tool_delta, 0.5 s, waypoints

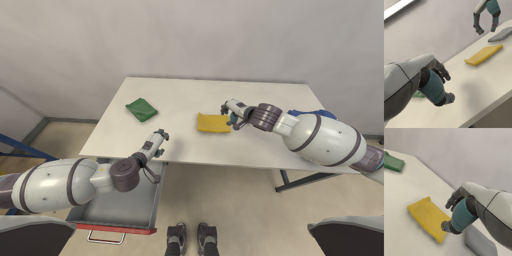R 187 535 445, -10 97 24, -26 -26 93, 42, tips 21 26 153, 30 89 155, 6 89 155. L -146 586 308, 13 89 43, -22 45 -87, 43, tips 21 -26 153, 30 -89 154, 6 -89 155. Base. Head 0 55. Camera 1489, 0 82 57, 100 0 0

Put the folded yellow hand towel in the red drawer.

R475478542505496508500t500500500i500499500m500500500 L636366576477501506501t500500500i500501500m500500500 B500500500
